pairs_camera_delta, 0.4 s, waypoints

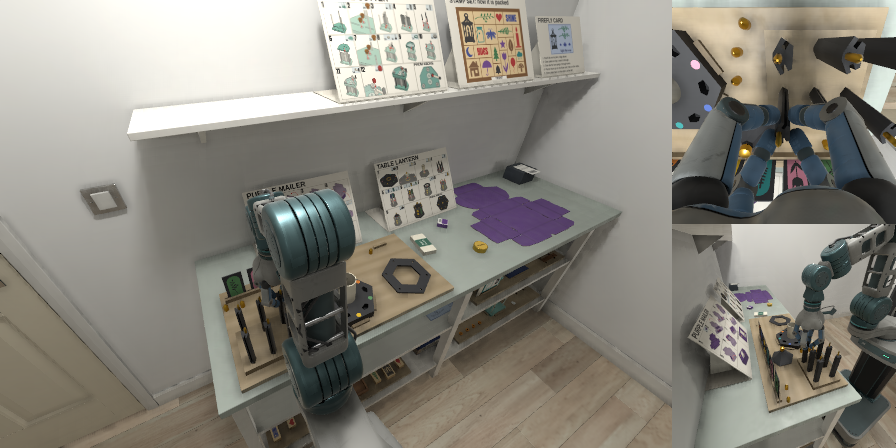R -155 197 764, 0 81 59, -95 -18 25, 20, tips 0 -19 157, 19 0 157, 0 20 157, -20 0 157. Base. Camera 752, 0 -81 -58

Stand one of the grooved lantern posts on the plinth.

grip=-19 thumb thumb_x=+0 thumb_y=+11 thumb_z=-5 index index_x=-15 index_y=+0 index_z=-7 middle middle_x=+0 middle_y=-16 middle_z=-7 ring ring_x=+15 ring_y=+0 ring_z=-7 | base forward=+0 left=+0 turn_left=+0.0
